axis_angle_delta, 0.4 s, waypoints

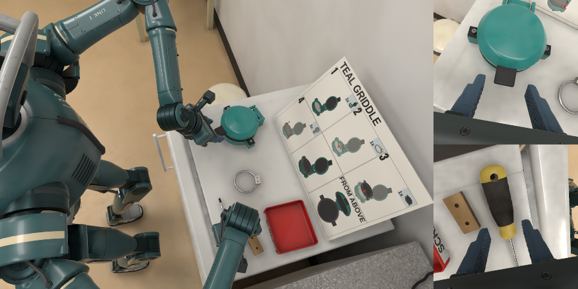R 436 -240 891, -1 0 -100, -100 -4 1, 44. L 453 62 942, 55 16 -82, 29 -96 1, 56. Base. Camera 328 -354 1743, 14 41 -90, 97 -23 4

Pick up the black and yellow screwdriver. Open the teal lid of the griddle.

right position: -0.1 0.0 -2.5; rotation: 0.42 -0.88 0.24 0.1
left position: 1.7 0.7 -3.0; rotation: -0.32 -0.71 -0.63 0.1
base: 0.0 0.0 0.0
